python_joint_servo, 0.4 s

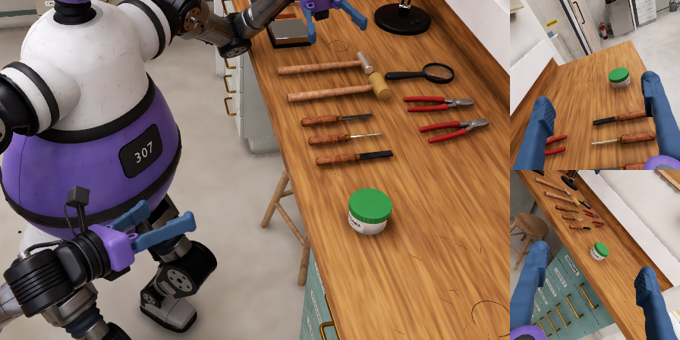R joints 24 40 6 118 -65 78 -62, 421 -207 224, 16 97 -16, 91 -8 41, 100. L joints -12 48 54 129 -73 68 -31, 388 395 253, 78 -61 -18, -63 -77 -13, 100. Torso joints 197. Camera 876 -639 903, -40 60 -69, 82 57 1
right.servo_j([0.414, 0.691, 0.101, 2.056, -1.139, 1.367, -1.077])
right.gripper.move(0.100)
left.servo_j([-0.213, 0.832, 0.948, 2.247, -1.280, 1.184, -0.538])
left.gripper.move(0.100)
torso.move(0.197)

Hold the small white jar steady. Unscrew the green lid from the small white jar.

right.servo_j([0.421, 0.625, -0.088, 2.098, -1.367, 1.196, -0.947])
left.servo_j([-0.067, 1.022, 0.562, 2.128, -1.248, 1.030, -0.503])
